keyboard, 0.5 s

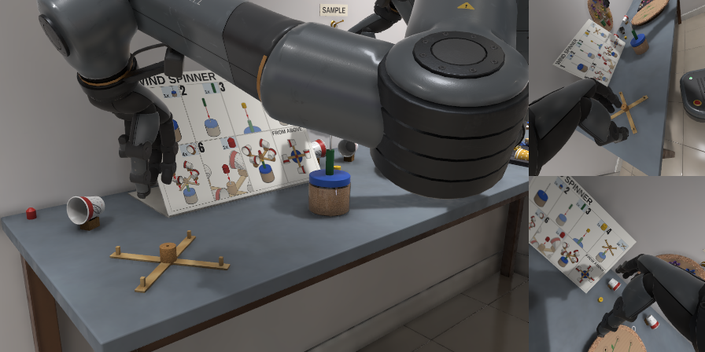R 206 104 1156, 0 100 0, -73 0 68, 96, tips 17 -13 122, 29 106 123, 6 107 125, -18 107 121. L -144 186 621, -1 100 0, -15 0 -99, 40, tips 16 -19 123, 26 -75 125, 6 -75 124, -13 -40 67. Base. Camera 360, 0 28 96, 100 1 0

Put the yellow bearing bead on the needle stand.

L> s1 B 0 0 -11.4
